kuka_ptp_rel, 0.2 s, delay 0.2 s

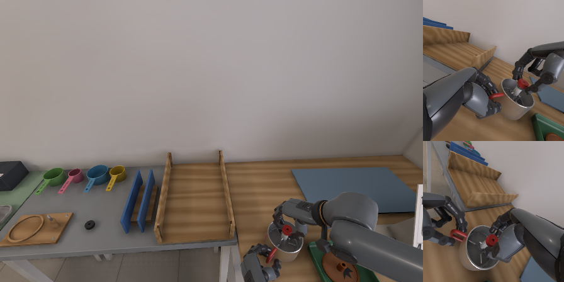R joints 22 78 -48 130 51 -41 22, 480 -184 92, 0 0 -100, 74 67 0, 33, tips 17 22 124, 26 71 125, 6 71 125, -13 40 66. L joints 12 13 -80 94 -53 -73 161, 415 -137 44, 57 -65 -50, -75 -66 1, 18, tips 17 -30 123, 25 -64 125, 6 -64 124, -13 -40 67. Torso joints 720. Base. Camera 137 9 651, 81 8 -59, 10 -99 0

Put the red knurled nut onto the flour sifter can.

R: PTP_REL {A1 3.66, A2 -0.20, A3 -0.68, A4 -2.71, A5 13.50, A6 -1.48, A7 -17.38}
